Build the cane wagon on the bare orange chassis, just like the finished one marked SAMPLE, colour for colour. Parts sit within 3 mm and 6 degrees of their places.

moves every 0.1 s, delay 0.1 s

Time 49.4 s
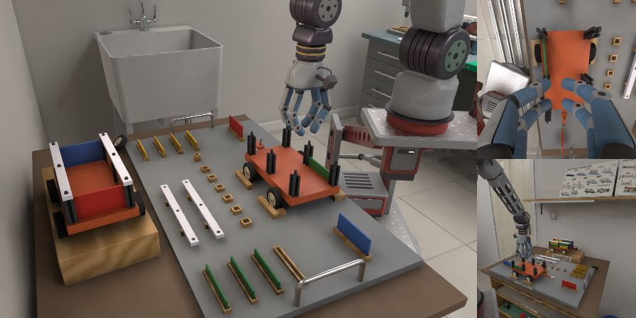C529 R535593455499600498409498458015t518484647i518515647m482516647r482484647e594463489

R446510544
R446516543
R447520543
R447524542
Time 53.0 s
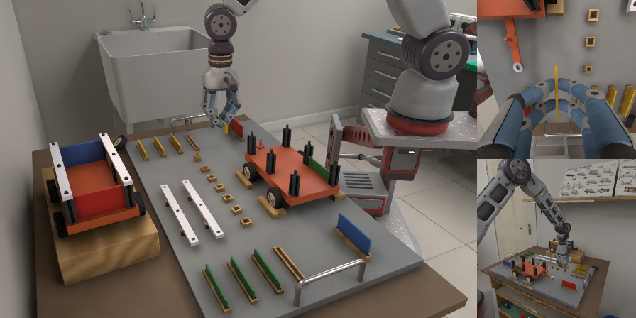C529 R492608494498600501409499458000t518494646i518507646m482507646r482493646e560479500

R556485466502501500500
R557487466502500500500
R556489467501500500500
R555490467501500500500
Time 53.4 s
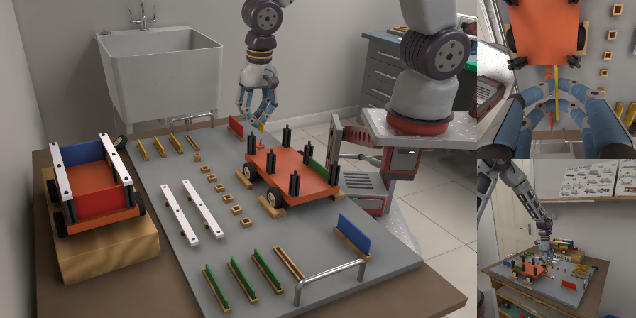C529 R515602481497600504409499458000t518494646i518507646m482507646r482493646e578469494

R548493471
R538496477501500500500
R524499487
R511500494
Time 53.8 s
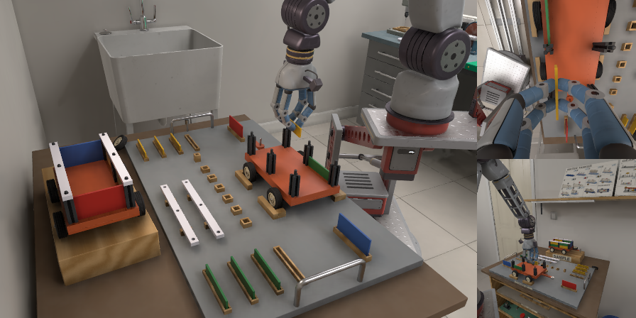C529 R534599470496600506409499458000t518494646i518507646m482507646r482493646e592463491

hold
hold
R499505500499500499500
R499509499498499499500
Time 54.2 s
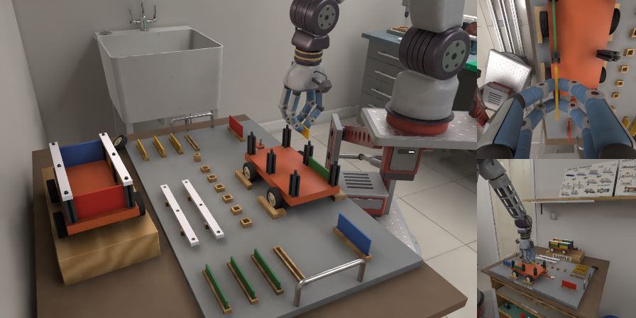C529 R537599468496600506409499458000t518494646i518507646m482507646r482493646e593463491

R500510499
R501509498
R501508498
R500508499499500500500
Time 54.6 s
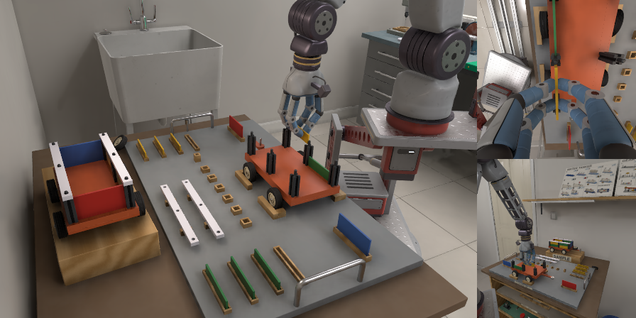C529 R537602468497600504409499457000t518494646i518507646m482507646r482493646e590464490

R500505500
hold
hold
hold
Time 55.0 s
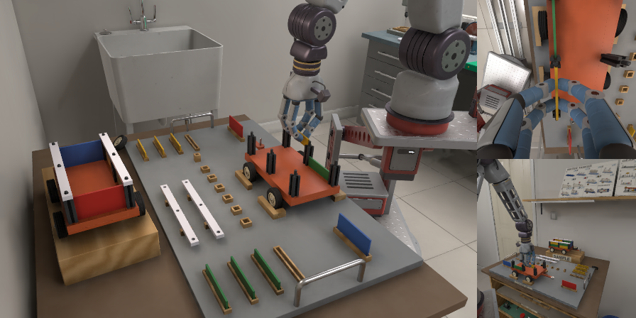C529 R537604467497600503409499458000t518494646i518507646m482507646r482493646e589465489

R500508501496500500500
R500516502494500500500
R501522502495500500500
R501523501t500517490i500473483m500474484r500525485
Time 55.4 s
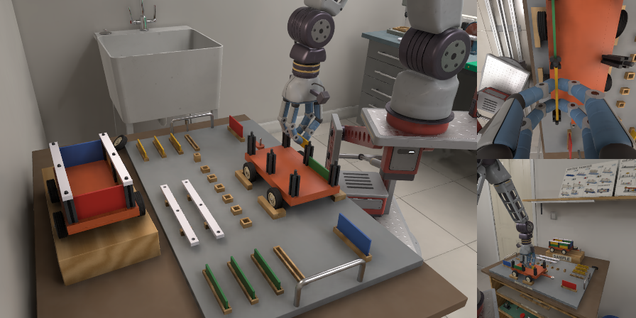C529 R537607468497600499409497458000t518494646i518507646m482507646r482493646e586466489

R500519500t500506497i500490496m500490496r500509496
R500513500t500499500i500500501m500500501r500500501
Ri500501500m500501500r500499500
hold
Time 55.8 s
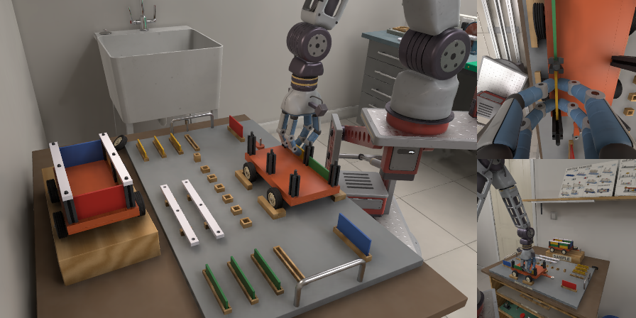C529 R537615468497600497409496458000t518492646i518508647m482508647r482492647e580469487

Rt500500499i500501499m500501499r500500499
Rt500498499i500502499m500502499r500498499
Rt500493500i500507500m500507500r500494500
Rt500492501i500507500m500507500r500493500
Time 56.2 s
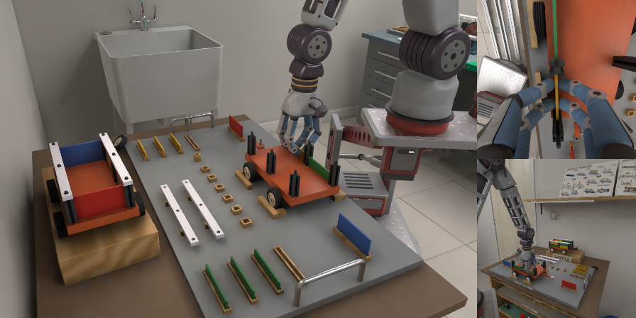C529 R537615468497600497410496458003t518491646i518510647m482510646r482491646e580469487

R500497500t500495501i500505500m500505500r500495500
R500488500r500498500
R496475501
R488461505
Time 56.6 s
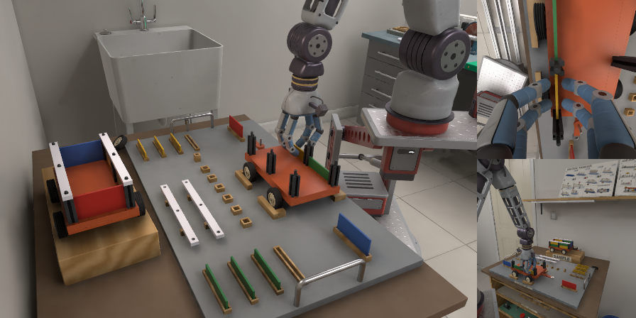C529 R537613468497600497410496458016t518484646i518516646m482516646r482485646e581468488

R475455511
R459462519
R446476525
R439491528501500499500
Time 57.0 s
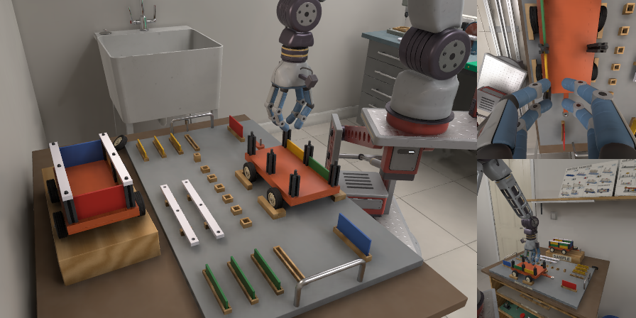C529 R528598472497600497410496457016t518484646i518516646m482516646r482485646e589464494

R437502528501500499500
R437511528
R438515528501500500500
R439520528
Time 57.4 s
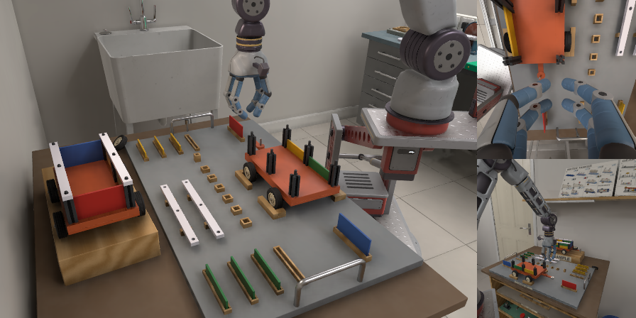C529 R503597482499600497410498457016t518484646i518516646m482516646r482485646e573471496

R439523527501500500500
R441526527
R442528526501500500500
R445532525
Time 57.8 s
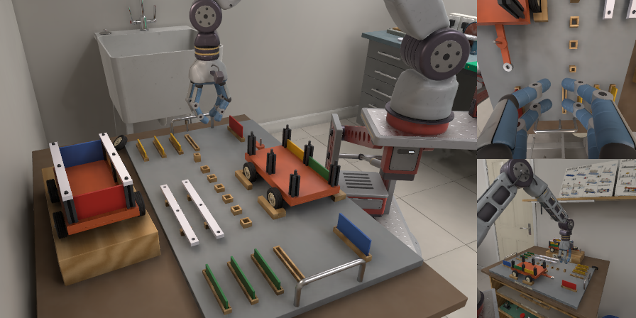C529 R479605493500600498410499457016t518484646i518516646m482516646r482485646e553485500

R450533522
R463530516
R477523510501500501500
R490513504
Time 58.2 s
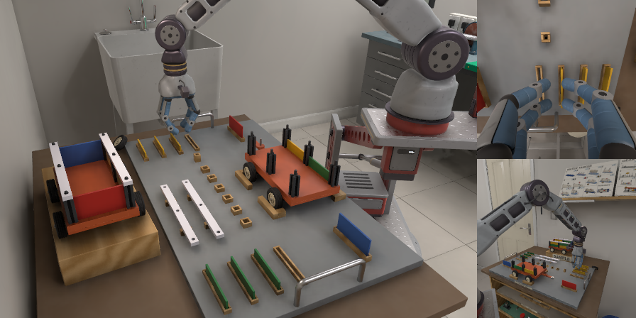C529 R459618501501600499409500457016t518484646i518516646m482516646r482485646e537503504

hold
hold
R500507500
R500515500t500501500i500499500m500499500
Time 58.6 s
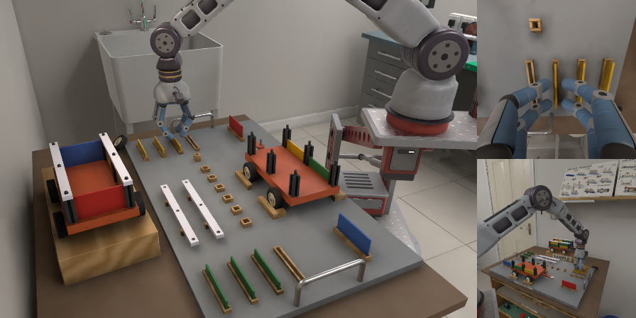C529 R456621502500600500410500457016t518484646i518516646m482516646r482485646e535506504

R500518500t500505500i500495500m500496500r500504500
R501513500
R500508500t500505500i500495500m500496500
Rt500505500i500495500m500496500r500504500
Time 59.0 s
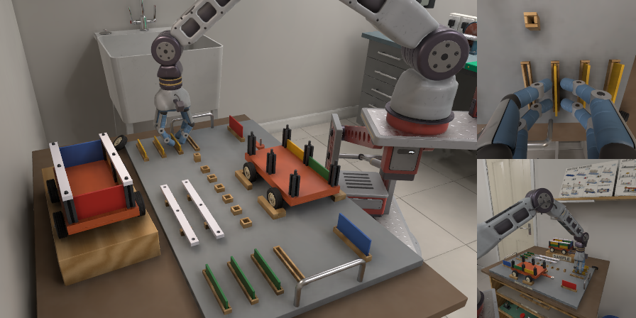C529 R456627502500600500410500457009t518488646i518513647m482513646r482487646e533509504

Rt500504500i500495500m500496500r500504500
Rt500505500i500495500m500496500r500504500
Rt500499500i500500499m500496500r500504500
R501495500i500500499m500498500r500502500
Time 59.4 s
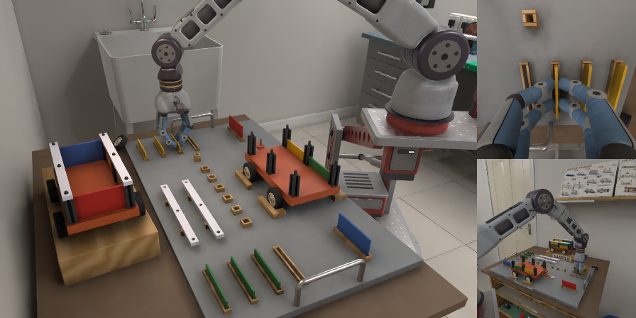C529 R456628502500600500410499457002t518492647i518509647m482510646r482491646e533509504

R502487499t500510495i500485493m500487494r500512494
R509477493t500520490i500472485m500475485r500525485
R520471483t500526485i500464477m500466477r500534477
R532468473501500500500
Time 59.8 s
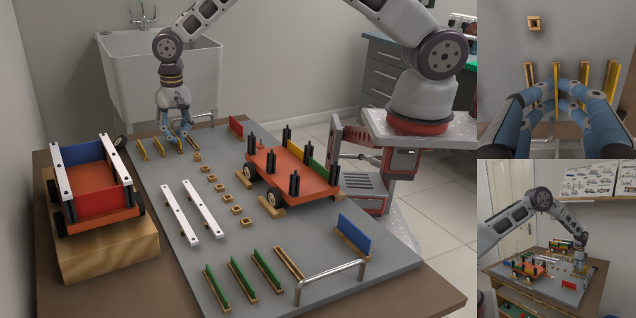C529 R457623502500600500410499457000t518493646i518507646m482507646r482493646e535506504

R539470467502500500500m500468479r500532479
R544474464502500500500i500466478
R545477463
R546479463501500500500
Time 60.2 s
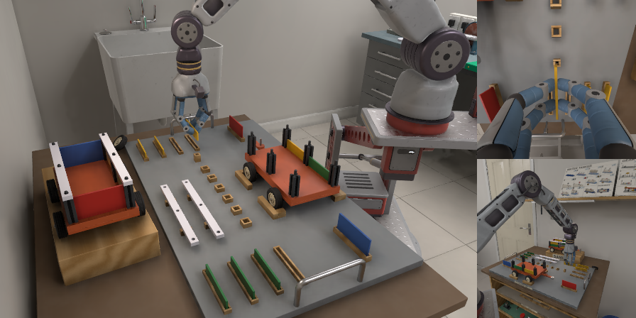C529 R472611490499600502410499457000t518493646i518507646m482507645r482493645e547491497

R546480462502500501500
R547482462
R547483462502500500500
R547485462
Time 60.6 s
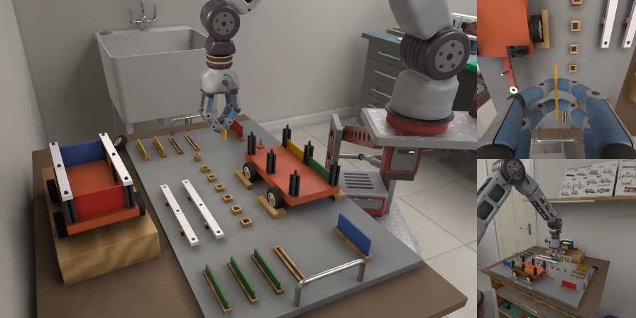C529 R491603475497600504410499457000t518493646i518507646m482507645r482493645e562478490

R546488462501500500500
R540493468501500500500
R530498476
R518501485
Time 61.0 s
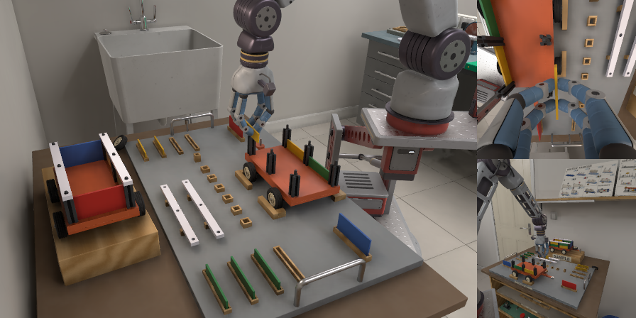C529 R510598461496600506410499457000t518493646i518507646m482507645r482493645e575471485

R508501493
R502500498500501500500
hold
R500500500500500500500
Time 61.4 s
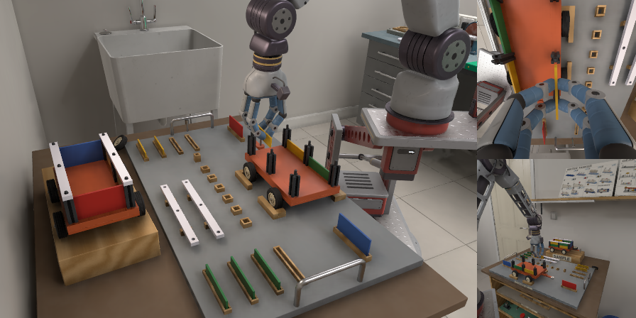C529 R514598457497600506409500458000t518493646i518507646m482507645r482493645e578470483

R500501501
R500505500
R500509500500501500500
R501510499
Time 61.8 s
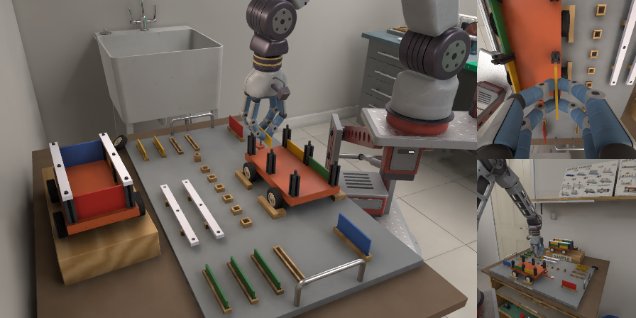C529 R515599457497600506409500458000t518493646i518507646m482507645r482493645e578471483

R501509499
R501509499499500500500i500466477m500469480r500531480
R500508499
R501505500499500500500
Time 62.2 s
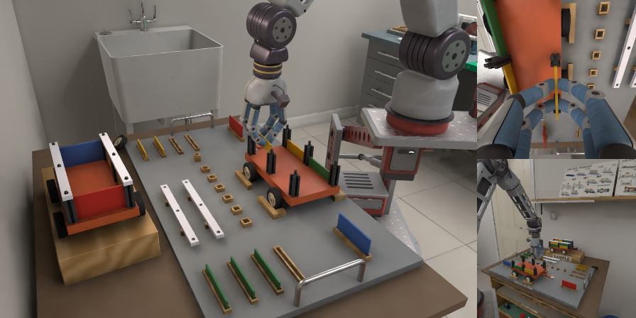C529 R515603457497600506409499458000t518493646i518507646m482507645r482493645e575472482

hold
R500500500
hold
hold
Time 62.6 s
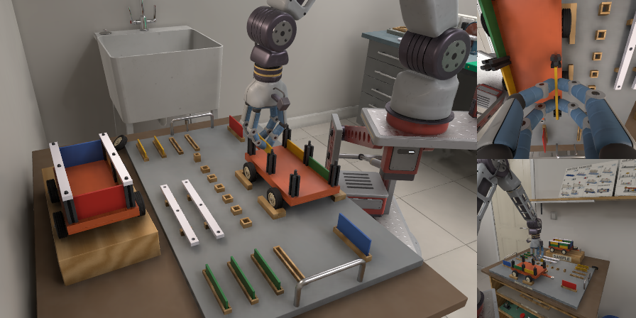C529 R515604457497600505409499458000t518493646i518507646m482507645r482493645e575472482

R499507501497500498500
R499516501494500496500
R499523501
R500524500t500519489i500473483m500476486r500524486
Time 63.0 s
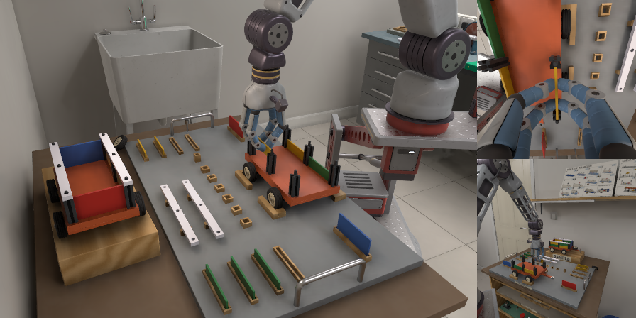C529 R515607457499600502409500459000t518493646i518507646m482507645r482493645e572474482

R500519500t500507497i500490496m500491496r500509496
R500512500t500499500i500500501m500500501r500500501
R500505500i500501500m500501500r500499500
Rt500499500
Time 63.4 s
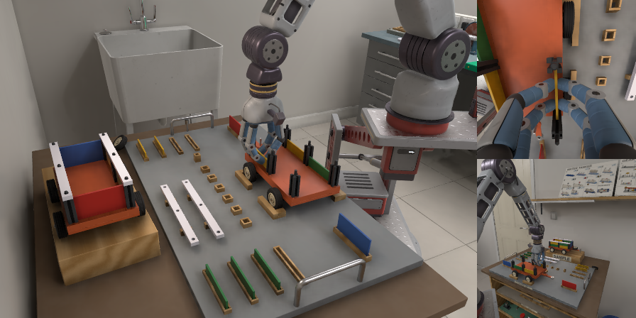C529 R515614457500600500409500458000t518492646i518508646m482508646r482492646e567477481

Ri500501499m500500499r500500499
Rt500498499i500502499m500502499r500498499
Rt500494500i500506500m500506500r500494500
Rt500493499i500506500m500508500r500492500
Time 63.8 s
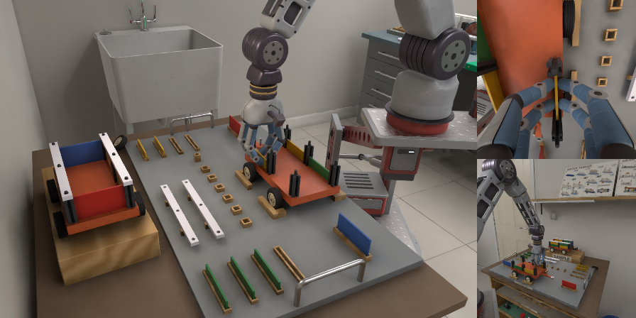C529 R515615457500600500409500458004t518490646i518510646m482510646r482490645e567477481

R500495500t500495501i500505501m500505501r500495501
R500486500
R496472502t500500501
R490460506
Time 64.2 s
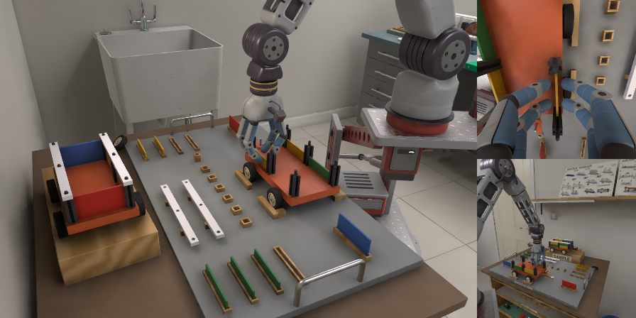C529 R515612457500600500409500458016t518484647i518515646m482516646r482484646e568476481

R477457514
R463464523
R452478530
R447492533
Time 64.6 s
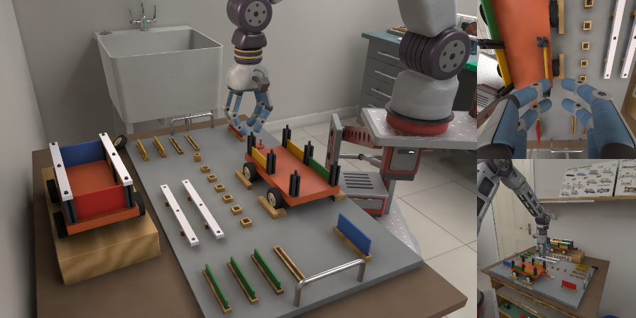C529 R504596463500600500409500458015t518484647i518515647m482516646r482484646e573472487

R444505534500499500500
R444512534
R446517534
R447521533
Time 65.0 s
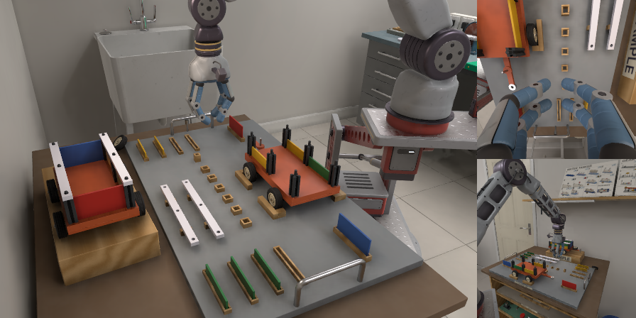C529 R481598476501600499409500458015t518484647i518515647m482516646r482484646e559480492

R448524532
R449527531
R451530530
R453533528
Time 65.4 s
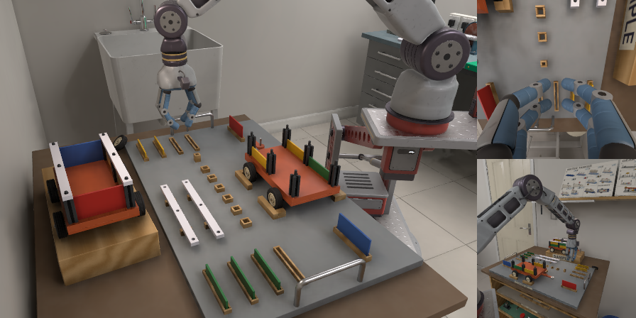C529 R460608489501600500409501458015t518484647i518515647m482516646r482484646e543495497

R461532524
R473528516
R485519509
R494510503
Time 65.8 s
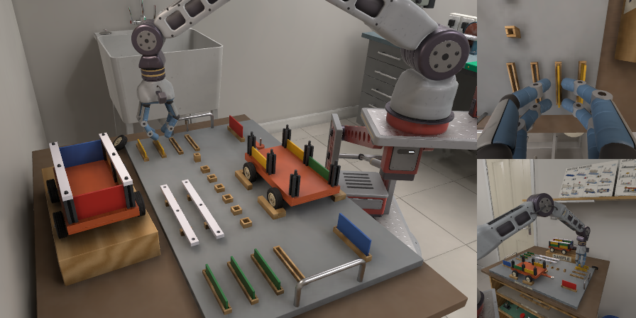C529 R446620497501600500409501458015t518484647i518515647m482516646r482484646e530513501

hold
hold
hold
R500507499
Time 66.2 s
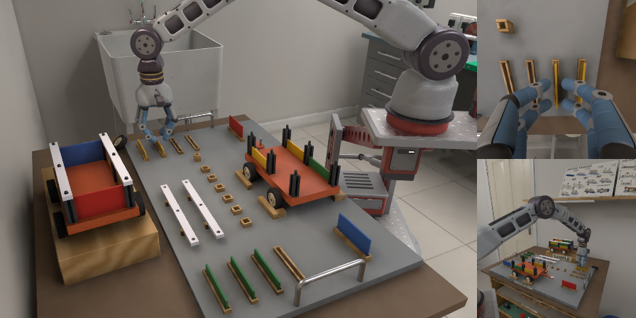C529 R445621497500600500409500458015t518484647i518515647m482516646r482484646e529515502

R500514499t500503500i500498500m500499500r500501500
R501517500t500506500i500495500m500495500r500504500
R501514500
R500509500t500506500i500495500m500495500r500504500
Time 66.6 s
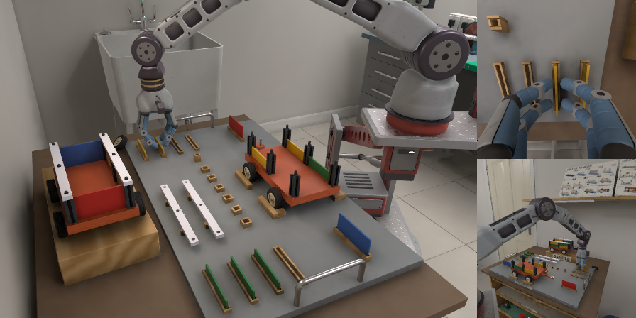C529 R445626497500600500409500458009t518488647i518513647m482514646r482486646e528517502

Rt500506500i500495500m500495500r500504500
Rt500506500i500495500m500495500r500504500
Rt500501499i500499500m500495500r500504500
Rm500500499r500505500
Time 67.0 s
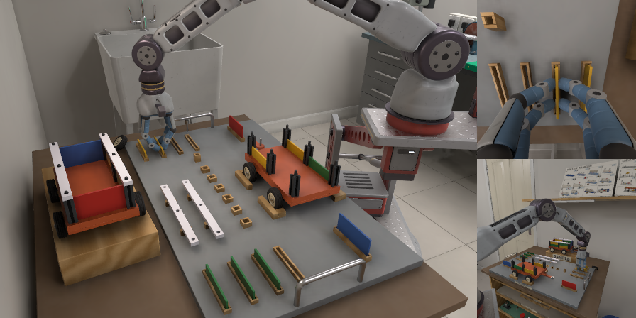C529 R445628497500600500409500458001t518493648i518509647m482509647r482490646e528519502

R501495500m500500499r500505500
R502486499t500512495i500485493m500486493r500512494
R510475494t500521490i500472485m500471485r500523486
R524469487t500527484i500463475m500462475r500532477
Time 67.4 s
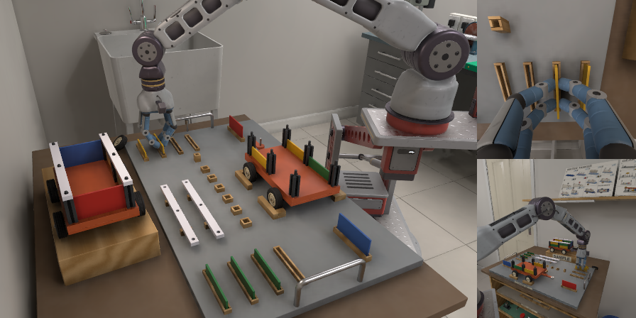C529 R446624497500600500409500458000t518494646i518509647m482509646r482494646e528517502

R538467479m500464477
R547470474501500500500t500525485
R552474472i500464476
R554477471501500500500m500466477
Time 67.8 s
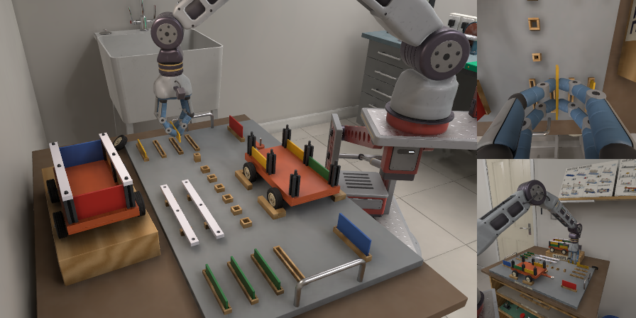C529 R462612489499600500409500458000t518495646i518508646m482507646r482494646e539500498

R554480471501500500500
R555482470502500500500
R555483470
R556485470501500500500
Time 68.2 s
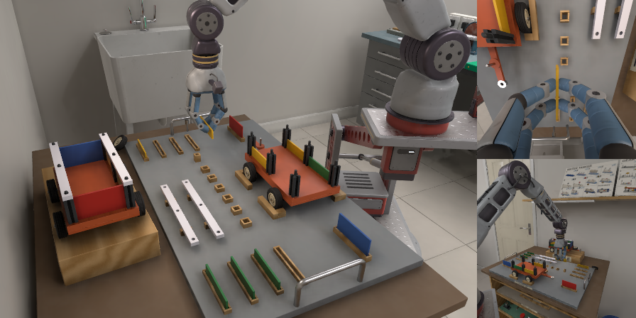C529 R484604478498600503409499458000t518495646i518508646m482507646r482494646e555484492

R556486470
R556487470501500500500
R556488470
R557490469501500500500
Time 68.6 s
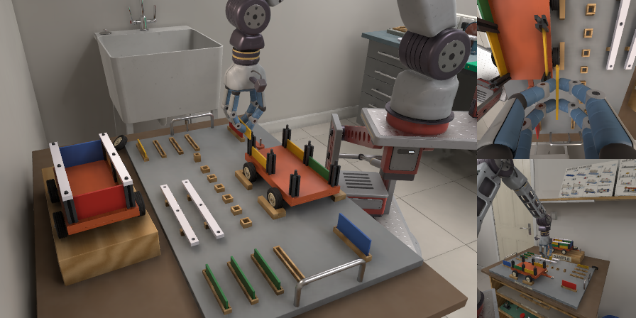C529 R507598466497600504409499458000t518495646i518508646m482507646r482494646e572473488

R557492469
R557493469501500499500
R556496470501500499500
R555499470501500500500
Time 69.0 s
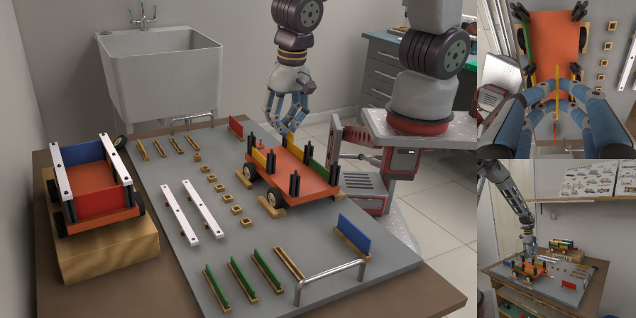C529 R530595454497600505409500458000t518495646i518508646m482507646r482494646e587466485

R547505475501500500500
R534510482
R519511489
R508506496
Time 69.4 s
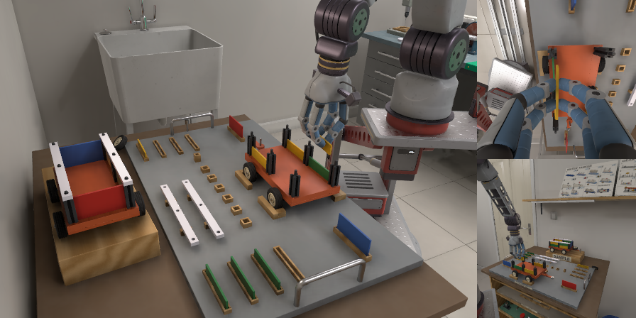C529 R547597446496600507410500457000t518495646i518508646m482507646r482494646e596464482

R501502499
hold
hold
R500505500499498500500
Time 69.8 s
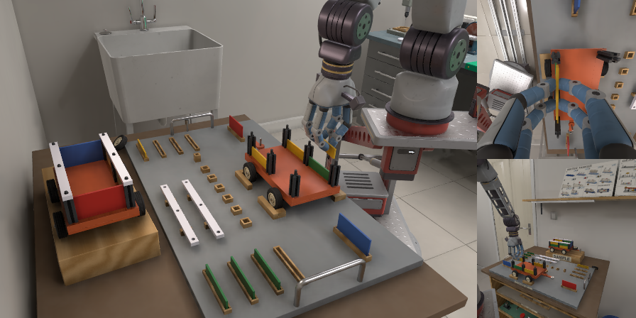C529 R548598445497600507409500458000t518495646i518508646m482507646r482494646e596464481

R500509501498496499500
R500511500
R500509499
R501509498
